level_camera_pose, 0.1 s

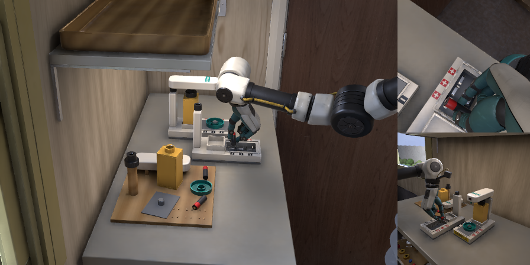R 115 652 1214, -42 89 19, 90 42 3, 1, tips 15 36 124, 16 60 126, 7 45 62, -10 42 56, -22 42 51. Base. Camera 715, 1 47 88, 100 -2 0
R529663554458589519590542503001t500500500i500500500m500500500r500500500l500500500 B500500500

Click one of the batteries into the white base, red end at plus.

R529663554458589519591542503000t502516495i502484494
